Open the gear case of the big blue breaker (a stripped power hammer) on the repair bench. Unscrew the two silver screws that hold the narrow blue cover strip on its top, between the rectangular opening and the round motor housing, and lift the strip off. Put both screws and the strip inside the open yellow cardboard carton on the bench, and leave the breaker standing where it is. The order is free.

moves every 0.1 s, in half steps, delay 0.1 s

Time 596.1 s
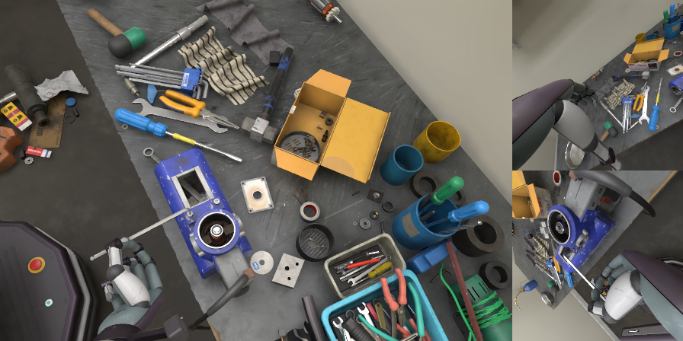C565 R460637283460505591531595509000t518537621i517552623m507536573r491534563l477533557e397566201 L428589371500600500413500451114t515524637i521391641m504391640r487390636l472389618e317557338

R492498505501508498500
R494496503500508500500t500508496i502491494r500500499
R495496504
R496498502t500509496i502490493m500501498r500501498l500500499
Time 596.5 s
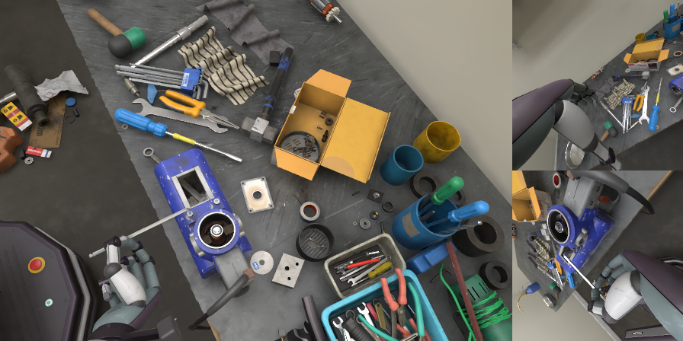C565 R459637284463504593532595508000t518537621i517552623m507535571r491534563l477534556e395565201 L428589371500600500413500451114t515524637i521391641m504391640r487390636l472389618e317557338

hold
Rt500510496i502488493r500501498l500501498
hold
Rt500511495i503487492m500500499
R498498499499500497500
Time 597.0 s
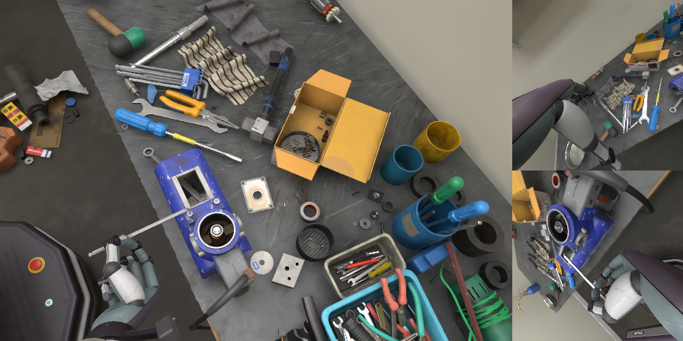C565 R459637284464504593531595508000t518538621i517552623m507536569r491535560l477534554e395565201 L428589371500600500413500451114t515524637i521391641m504391640r487390636l472389618e317557338

R503498495500494496500t500512495i503486491m500501498r500500499l500500499
R508498491499488495500t499510496i500488492
R513498487495482492500t499506498i500491494
R512498484493478491500t499503499i501494496m500499502r500500501l500500501
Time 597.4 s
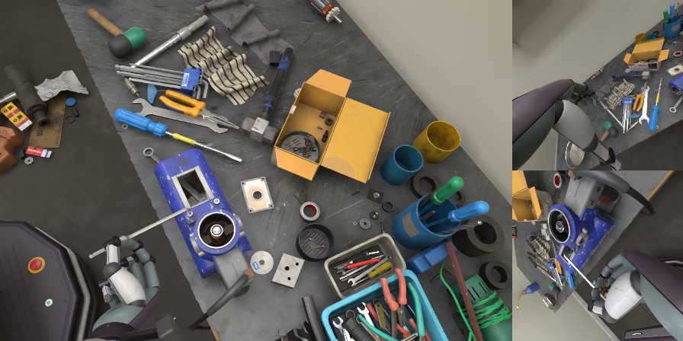C565 R460637284462505592533594508000t518538621i517552623m507537567r491535559l477535553e395565201 L428589371500600500413500451114t515524637i521391641m504391640r487390636l472389618e317557338

R514496485492476490500t499501500i501496497m500499504r500499503l500499503
R513498487491478492500m500499505r500498504l500499504
R506498494494488494500
R498498499497500498500m500499503r500499503l500499502
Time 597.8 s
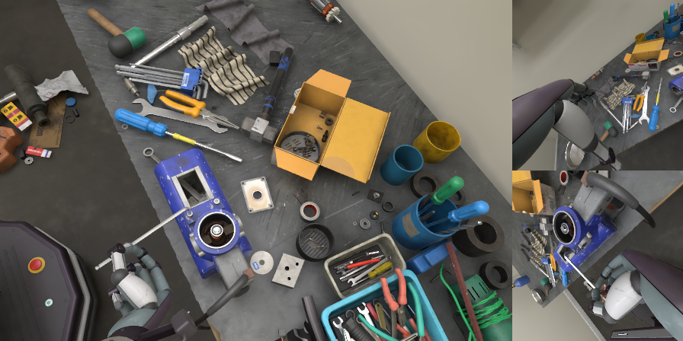C565 R461637281451511586536593509000t518537621i517552623m507536571r491534562l477534556e399568202 L428589371500600500413500451114t515524637i521391641m504391640r487390636l472389618e317557338

R492498505500508500500
R491498507502510501500
R492498505503510502500
R492498505505508503500
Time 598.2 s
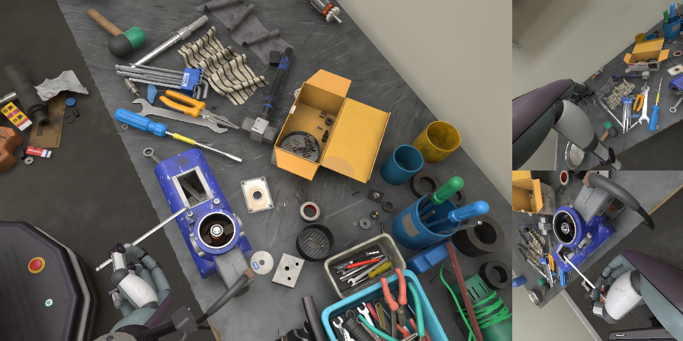C565 R461637281452512587536593507000t518537621i517552623m507535573r491533565l477533558e399567202 L428589371500600500413500451114t515524637i521391641m504391640r487390636l472389618e317557338

R492498505503508502500
R492496505502508501500
R494496506500508500500
R492496505500508500500
